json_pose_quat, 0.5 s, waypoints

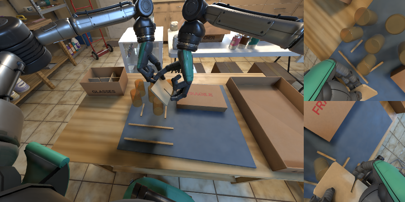R 443 97 202, -34 66 -66, -19 -74 -64, 82, tips 15 -1 124, 23 96 125, 7 95 125, -10 42 57, -22 41 52. L 489 130 202, -18 -75 -64, 32 -66 68, 1, tips 15 -39 125, 24 -54 126, 7 -56 125, -10 -41 61, -21 -41 55. Base. Head 20 40. Camera 152 29 472, 60 26 -76, 34 -94 -6
{"right": {"position": [0.443, 0.097, 0.202], "rotation": [0.359, -0.912, 0.027, 0.197], "gripper": 0.082, "thumb": [0.015, -0.001, 0.124], "index": [0.023, 0.096, 0.125], "middle": [0.007, 0.095, 0.125], "ring": [-0.010, 0.042, 0.057], "little": [-0.022, 0.041, 0.052]}, "left": {"position": [0.489, 0.130, 0.202], "rotation": [0.395, 0.899, 0.114, -0.149], "gripper": 0.001, "thumb": [0.015, -0.039, 0.125], "index": [0.024, -0.054, 0.126], "middle": [0.007, -0.056, 0.125], "ring": [-0.010, -0.041, 0.061], "little": [-0.021, -0.041, 0.055]}, "base": [0.000, 0.000, 0.000], "head": [0.348, 0.698]}

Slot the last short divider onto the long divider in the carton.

{"right": {"position": [0.448, 0.087, 0.212], "gripper": 0.083, "thumb": [0.015, -0.002, 0.124], "index": [0.023, 0.095, 0.125], "middle": [0.007, 0.096, 0.125], "ring": [-0.010, 0.041, 0.065], "little": [-0.021, 0.039, 0.058]}, "left": {"gripper": 0.000, "thumb": [0.015, -0.046, 0.122], "index": [0.024, -0.051, 0.125], "middle": [0.007, -0.054, 0.124]}}
